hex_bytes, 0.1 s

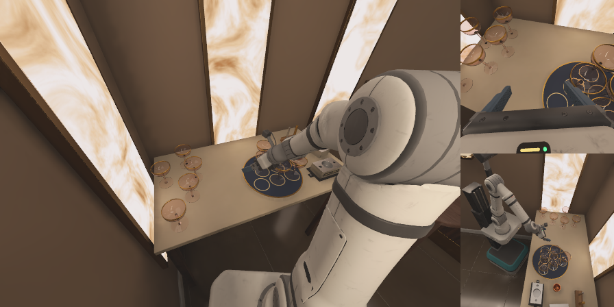R 105 485 511, -47 75 46, 72 3 69, 110. Base. Head 3 40. Camera 662, 0 64 77, 100 0 0

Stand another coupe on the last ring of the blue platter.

81B6CD8327C5806842000800800800800800
